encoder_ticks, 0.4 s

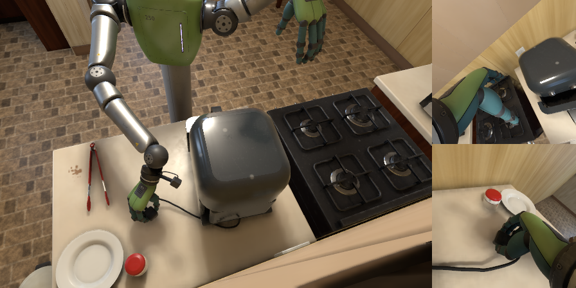R joints 82 -7 -96 40 46 -68 99, 754 39 44, 18 14 -97, 81 -59 7, 30, tips 16 23 124, 21 68 126, 4 68 126, -13 62 122, -28 62 109. L joints 9 126 29 102 108 -89 48, 403 402 492, 0 0 -100, -90 -43 0, 96, tips 15 12 123, 21 -106 124, 4 -106 125, -13 -107 122, -28 -104 102. Camera 954 230 876, -52 1 -86, -8 100 6
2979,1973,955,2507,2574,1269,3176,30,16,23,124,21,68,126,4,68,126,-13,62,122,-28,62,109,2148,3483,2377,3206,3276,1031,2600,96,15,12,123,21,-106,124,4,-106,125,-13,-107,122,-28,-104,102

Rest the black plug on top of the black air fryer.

2974,2032,986,2620,2437,1314,3156,15,18,51,116,20,51,120,5,57,122,-12,62,122,-28,63,109,2148,3483,2377,3206,3276,1031,2600,96,15,12,123,21,-106,124,4,-106,125,-13,-107,122,-28,-104,102
